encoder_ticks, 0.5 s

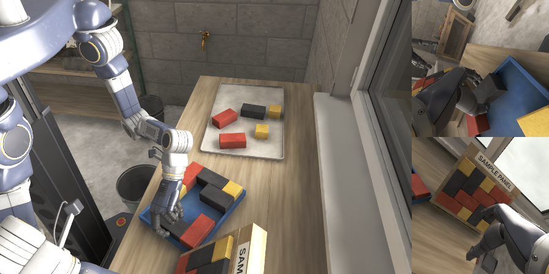R joints 91 18 -47 129 38 -105 -19, 341 -357 175, 0 0 -100, 100 0 0, 96, tips 15 -12 123, 21 106 124, 4 106 125, -13 107 122, -28 104 102. L joints -7 13 -32 97 38 -81 -79, 349 -94 47, 30 -14 -94, 41 91 0, 52, tips 15 -14 125, 24 -81 125, 6 -81 125, -10 -43 56, -22 -42 51. Torso joints 562. Base. Camera 572 -522 775, -19 73 -66, 98 21 -4
3081,2254,1509,3513,2483,849,1832,96,15,-12,123,21,106,124,4,106,125,-13,107,122,-28,104,102,1971,2198,1689,3149,2486,1131,1154,52,15,-14,125,24,-81,125,6,-81,125,-10,-43,56,-22,-42,51,562,0,0,2048

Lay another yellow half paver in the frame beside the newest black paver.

3082,2254,1510,3514,2483,848,1832,96,15,-12,123,21,106,124,4,106,125,-13,107,122,-28,104,102,1973,2219,1694,3188,2491,1085,1190,63,15,-8,125,24,-85,125,6,-86,125,-10,-41,65,-22,-40,58,562,0,0,2048
